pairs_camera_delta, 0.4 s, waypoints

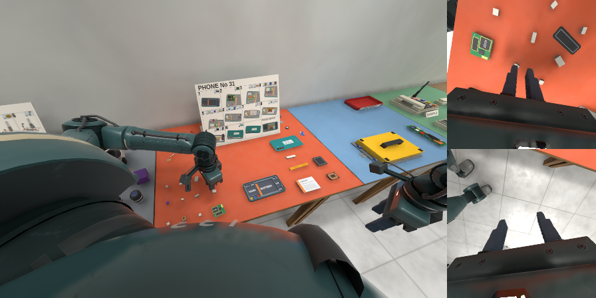R 413 187 407, 0 69 73, 73 -50 47, 56. L -51 133 566, 0 69 73, -55 -61 57, 16. Base. Head 28 47. Camera 558, 0 -68 -73

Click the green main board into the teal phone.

R: position x=+0 y=+0 z=+0 rotation rx=+0.4 ry=-0.1 rz=+0.0 | L: position x=+37 y=+57 z=-41 rotation rx=-0.3 ry=+6.5 rz=+7.1 | base forward=+0 left=+0 turn_left=+0.0
